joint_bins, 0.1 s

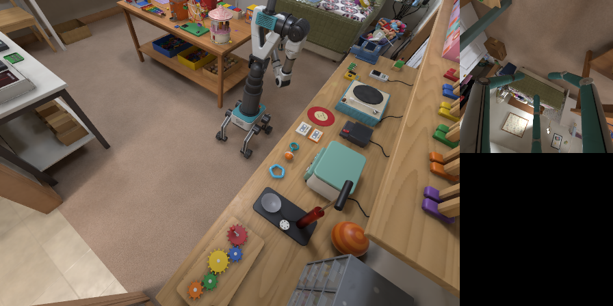R joints 13 2 -56 126 -38 -96 -43, 525 3 783, 77 -6 -63, 8 100 0, 60, tips 0 -36 200, 31 18 199, -31 18 200. Torso joints 238. Base. Camera -1229 -612 1661, 47 30 -83, 60 -80 6

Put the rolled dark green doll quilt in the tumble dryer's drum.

128 128 128 128 128 128 128 88 128 128 128 128 128 128 128 128 128 128 145 128 128
